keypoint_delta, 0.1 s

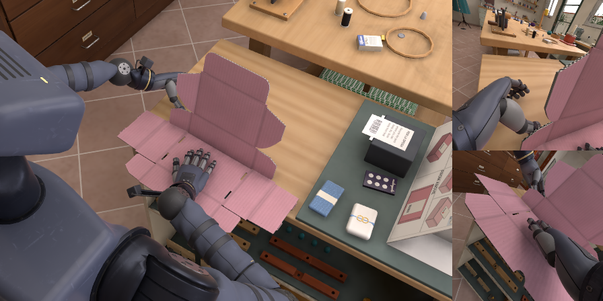R -72 1034 684, 5 97 23, 20 -23 95, 29, tips 56 104 74, 27 143 97, 5 153 102, -18 145 97, -40 121 88. L -62 959 922, 65 63 -44, -56 0 -83, 69, tips 15 -5 124, 21 -89 125, 4 -88 126, -12 -89 122, -28 -90 109. Base. Camera 1800, 2 78 62, 100 -3 0

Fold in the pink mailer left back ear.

R500503502500500497498504489t500500501i500500500m501493507r500500501l500499500 L490491486472534523467536508t500496500i500504500m500504500r500504500l500504501 B500500500
